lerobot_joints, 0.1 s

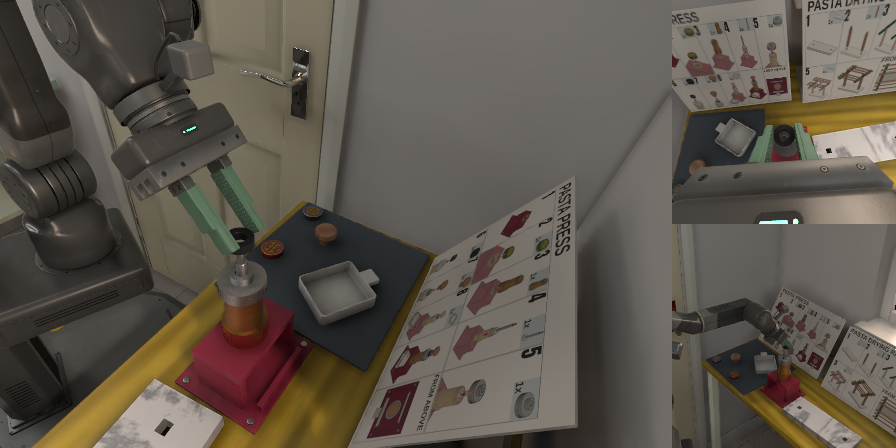R joints 67 12 82 0 46 0, 209 -522 255, 25 -60 -76, -92 -39 0, 29. Torso joints 266. Base. Camera 88 -800 515, 53 57 -63, 79 -61 11
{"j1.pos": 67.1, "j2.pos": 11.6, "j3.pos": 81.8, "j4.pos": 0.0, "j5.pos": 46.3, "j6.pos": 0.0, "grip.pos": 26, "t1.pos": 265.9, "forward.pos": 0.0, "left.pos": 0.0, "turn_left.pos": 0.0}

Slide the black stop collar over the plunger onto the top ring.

{"j1.pos": 67.0, "j2.pos": 11.7, "j3.pos": 82.0, "j4.pos": 0.0, "j5.pos": 46.0, "j6.pos": 0.0, "grip.pos": 0, "t1.pos": 265.9, "forward.pos": 0.0, "left.pos": -0.2, "turn_left.pos": 0.0}
